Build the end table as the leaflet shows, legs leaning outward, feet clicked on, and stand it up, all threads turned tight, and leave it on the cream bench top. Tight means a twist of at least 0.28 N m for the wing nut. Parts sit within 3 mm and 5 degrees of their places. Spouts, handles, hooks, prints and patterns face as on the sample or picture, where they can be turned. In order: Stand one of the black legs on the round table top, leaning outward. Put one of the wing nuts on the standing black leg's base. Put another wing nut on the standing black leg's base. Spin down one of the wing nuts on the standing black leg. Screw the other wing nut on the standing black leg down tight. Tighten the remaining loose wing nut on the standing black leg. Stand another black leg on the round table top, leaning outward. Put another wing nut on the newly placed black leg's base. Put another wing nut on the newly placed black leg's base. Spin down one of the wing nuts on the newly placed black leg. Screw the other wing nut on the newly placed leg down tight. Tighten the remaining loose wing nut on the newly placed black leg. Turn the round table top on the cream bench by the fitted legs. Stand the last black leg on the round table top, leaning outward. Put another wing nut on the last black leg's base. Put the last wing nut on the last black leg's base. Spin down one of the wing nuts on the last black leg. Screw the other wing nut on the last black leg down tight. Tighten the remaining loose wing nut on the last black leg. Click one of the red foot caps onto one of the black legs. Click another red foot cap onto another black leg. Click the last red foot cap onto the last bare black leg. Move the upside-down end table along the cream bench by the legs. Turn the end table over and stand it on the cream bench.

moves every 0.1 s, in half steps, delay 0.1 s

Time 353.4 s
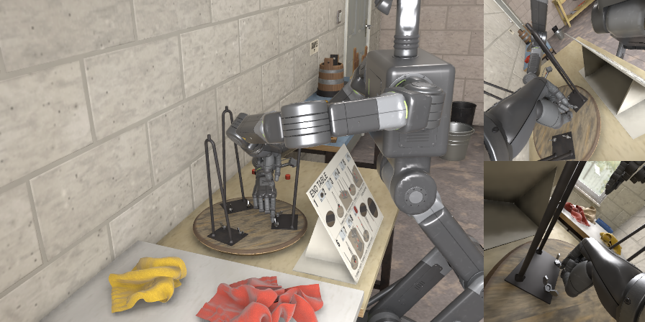C522 R517694607506595468492469405000t521544580i516553626m506544574r490540566l478538560e573638692 L516647579511599502453507412007t515469624i516437625m506457574r490460566l479460560e529577492

R537500475i500497499
R530500465i500497499
R514500459i500497499
R499498459i500498500
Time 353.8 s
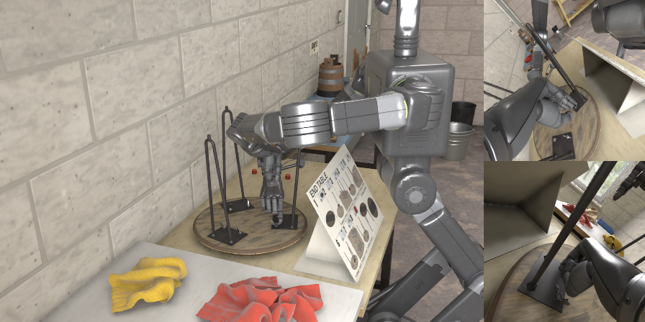C522 R523694602506595469493469405000t521544580i518546623m506544574r490540566l478538560e574639691 L517647579511599502453507412007t515469624i516437625m506457574r490460566l479460560e529577492

R481498468
R468498482
R463498500
R462498514i499503501
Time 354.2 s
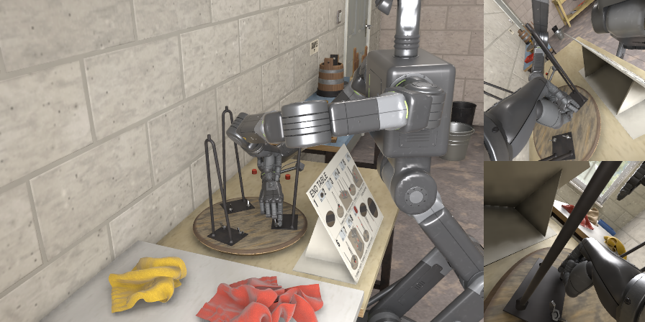C522 R519694598507595469493469405000t521544580i518544623m506544574r490540566l478538560e570641687 L517647579511599502453507412007t515469624i516437625m506457574r490460566l479460560e529577492

R468498527
R475498538i499503501
R493498543i499502501
R508498543
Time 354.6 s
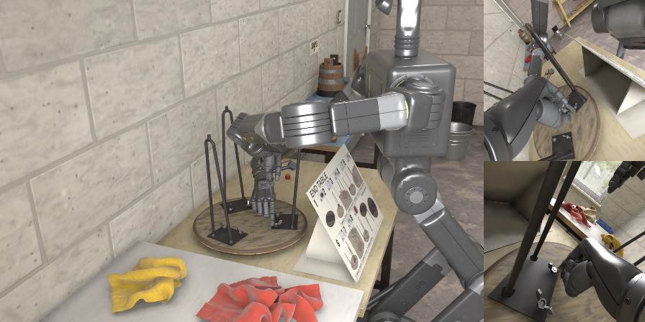C522 R514694603506595468493469405000t521544580i517551626m506544574r490540566l478538560e569640687 L516647578511599502453507412007t515469624i516437625m506457574r490460566l479460560e529577492

R525500532
R536500519i501495499e524490529
R542500503i501494498
R542500488i501493498
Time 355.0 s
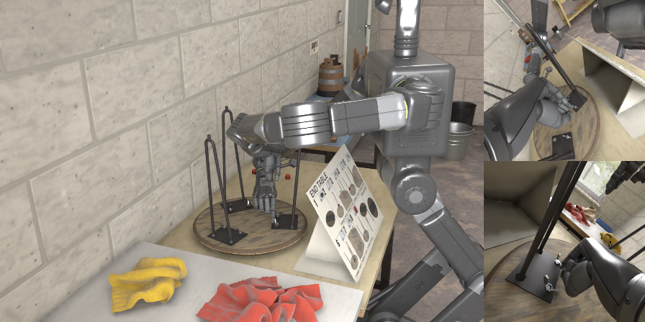C522 R519694607506595469492469405000t521544580i517549625m506544574r490540566l478538560e573638692 L516647579511599502453507412007t515469624i516437625m506457574r490460566l479460560e529577492

R536500473
R525500462
R509500458
R493498460i499503501
